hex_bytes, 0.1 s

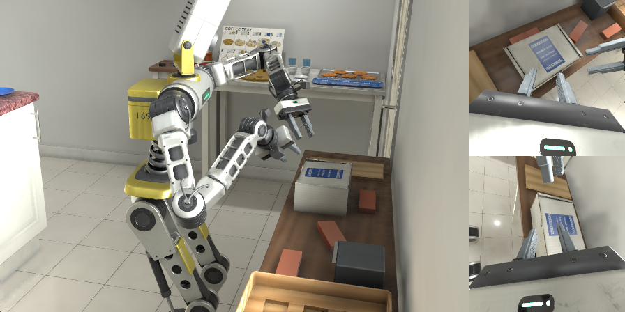R 177 570 1571, 57 56 59, 78 -59 -20, 40. L 235 544 1690, 37 71 -61, -85 -1 -52, 40. Base. Camera 732, 1 35 94, 100 -2 0

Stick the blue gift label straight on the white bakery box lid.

done
